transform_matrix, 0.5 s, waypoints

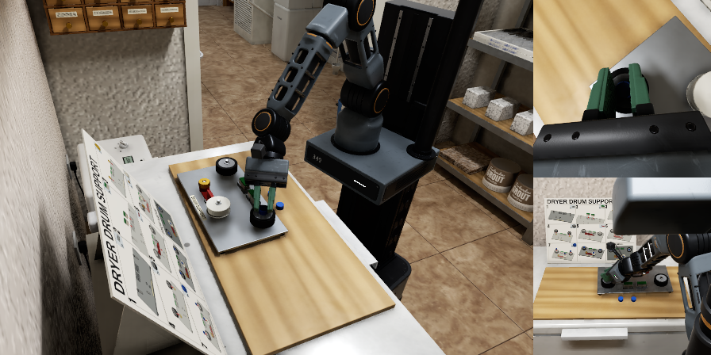R 570 124 82, 55 53 -64, 69 -73 -1, 19. Camera 1056 629 657, -57 -59 -58, -74 67 6
matrix: 0.468 0.688 0.554 0.570 0.439 -0.725 0.530 0.124 0.767 -0.005 -0.642 0.082; gripper: 0.019

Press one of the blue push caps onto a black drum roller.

matrix: 0.462 0.691 0.556 0.570 0.441 -0.723 0.532 0.124 0.770 0.000 -0.638 0.083; gripper: 0.031
